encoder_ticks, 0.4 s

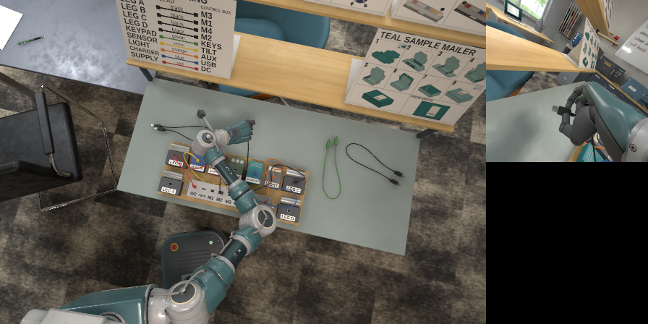R joints 37 40 -44 87 -6 -101 102, 596 -383 998, 19 -32 -93, 20 -91 36, 2, tips 18 34 106, 19 57 108, 7 45 62, -10 43 56, -22 42 50. Torso joints 847. Base. Camera 274 -339 2155, 16 -1 -99, -12 -99 -1
2470,2501,1545,3035,1974,902,3204,2,18,34,106,19,57,108,7,45,62,-10,43,56,-22,42,50,847,0,0,2048

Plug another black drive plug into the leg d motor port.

2386,2740,1567,3271,2153,1051,2938,0,21,58,90,23,36,92,7,44,63,-11,43,56,-22,42,50,847,0,0,2048
